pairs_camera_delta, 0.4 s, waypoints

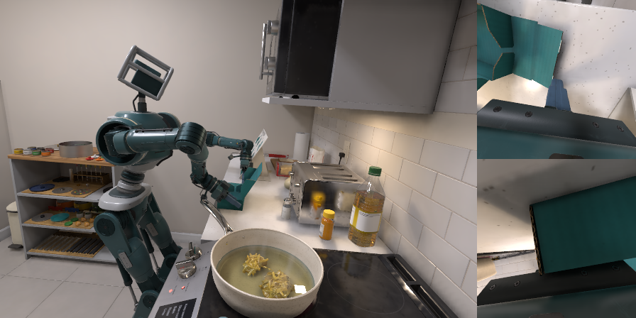R -1 194 1059, 80 60 7, 9 -24 97, 6. L 29 130 1365, -8 99 -6, 7 7 100, 0. Base. Camera 470, 6 -97 -24

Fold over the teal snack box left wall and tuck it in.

R: position x=+0 y=+4 z=+1 rotation rx=+0.0 ry=+0.0 rz=-0.2 grip=-3 | L: position x=-2 y=-2 z=-29 rotation rx=-11.9 ry=-0.9 rz=+0.8 grip=+3 | base forward=+0 left=+0 turn_left=+0.0
